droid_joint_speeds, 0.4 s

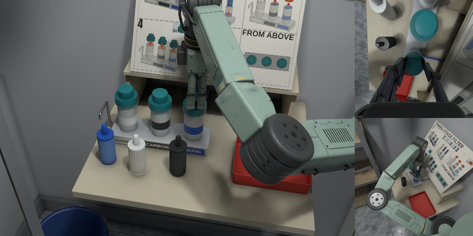R joints -60 108 67 105 65 106 102, 657 22 170, 0 0 -100, 42 -91 0, 47. Torso joints 557. Base. Camera 398 799 791, 28 -71 -65, -93 -38 1

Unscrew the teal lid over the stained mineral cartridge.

[0.00, -0.01, 0.00, 0.01, 0.01, 0.00, 1.44, 0.94, -0.002, 0.000, 0.000, 0.000]
